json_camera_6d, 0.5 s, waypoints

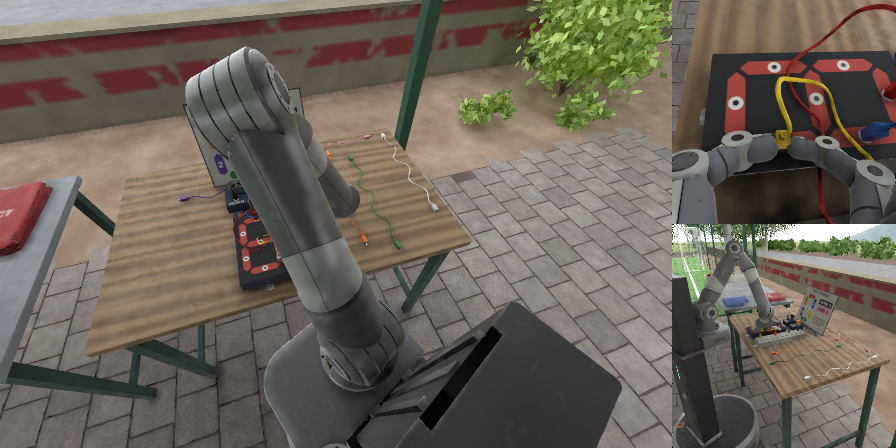R -181 73 829, -69 51 51, -17 -81 56, 7, tips 0 -18 158, 30 127 155, 0 13 160, -30 126 155. Base. Head -40 53. Camera 1560, 0 -60 -80
{"arm": {"position": [-0.181, 0.073, 0.829], "rotation": [-0.700, -0.303, -0.647, -0.172, -0.807, 0.564], "gripper": 0.007, "thumb": [0.000, -0.018, 0.158], "index": [0.030, 0.127, 0.155], "middle": [0.000, 0.013, 0.160], "ring": [-0.030, 0.126, 0.155]}, "base": [0.000, 0.000, 0.000], "head": [-0.707, 0.923]}

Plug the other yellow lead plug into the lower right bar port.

{"arm": {"position": [-0.181, 0.073, 0.829], "rotation": [-0.699, -0.305, -0.647, -0.175, -0.804, 0.568], "gripper": 0.030, "thumb": [0.000, -0.028, 0.159], "index": [0.030, 0.125, 0.157], "middle": [0.000, 0.027, 0.159], "ring": [-0.030, 0.124, 0.157]}, "base": [0.000, 0.000, 0.000], "head": [-0.706, 0.923]}
